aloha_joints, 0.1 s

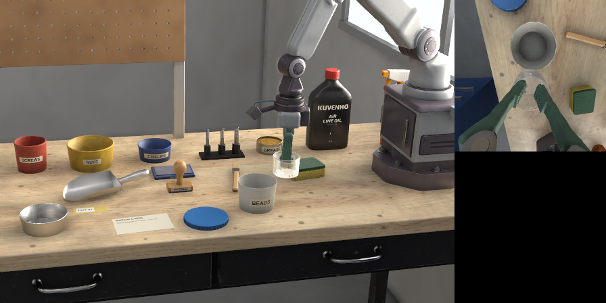R joints -17 47 104 1 29 -146, 405 128 119, 0 0 -100, -29 -96 0, 17. Camera 908 1597 739, -22 -90 -36, -97 23 3
[-0.303, 0.819, 1.816, 0.012, 0.508, -2.555, 0.17]

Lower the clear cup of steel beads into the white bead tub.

[-0.266, 0.900, 1.613, 0.009, 0.629, -2.580, 0.20]
